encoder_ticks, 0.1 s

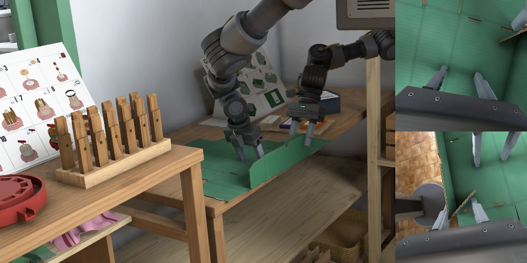R joints 25 29 -52 92 -61 -27 28, 397 -108 781, 2 50 -87, 100 -5 0, 45. L joints 55 4 -96 52 -48 -6 38, 505 2 747, -2 -35 -94, -100 5 0, 64. Torso joints 862. Base. Camera -420 1337 1331, 62 -73 -28, -78 -62 -10
2332,2381,1454,3092,1351,1735,2361,45,2677,2097,954,2645,1506,1980,2483,64,862,0,0,2048

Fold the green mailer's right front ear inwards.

2328,2410,1464,3091,1349,1763,2346,45,2671,2089,947,2624,1513,1987,2473,64,861,0,0,2048
